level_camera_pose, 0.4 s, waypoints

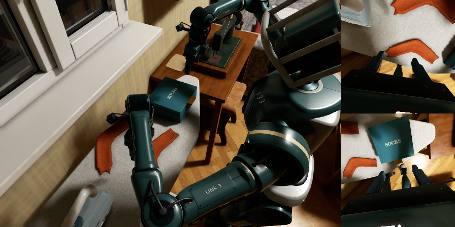R 83 624 833, -9 99 6, 47 -1 88, 73. L -107 707 488, -7 100 1, 36 2 93, 76. Base. Camera 1762, 0 74 67, 100 0 0
R521656458491599506547499588073 L473677372493600501536502593076 B500500500

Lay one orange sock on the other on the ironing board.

R492676447469593521554499584044 L457688374473596499511504599044
